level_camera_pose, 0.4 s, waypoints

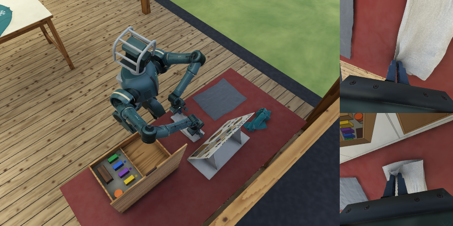R 143 1460 841, 21 96 16, -75 27 -61, 8. L 26 1461 1014, 20 97 16, -73 26 -63, 6. Base. Camera 1485, -3 82 57, 100 3 0
R536865460521596516425527439008 L507865503520597516427526437006 B500500500

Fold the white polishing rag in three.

R537864462521596517425527439030 L508864505520597516427526437030
